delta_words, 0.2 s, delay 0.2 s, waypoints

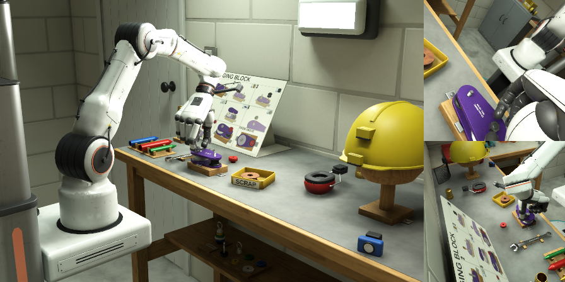R -43 473 1618, -1 100 0, -44 0 -90, 13, tips 24 42 155, 25 91 157, 9 61 105, -14 56 91, -31 56 83. Base. Camera 533, 0 26 96, 100 1 0

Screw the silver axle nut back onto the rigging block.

R near 2 ccw 47 open 1t500500500i500499500m500500500r500501502l501499501 B500500500
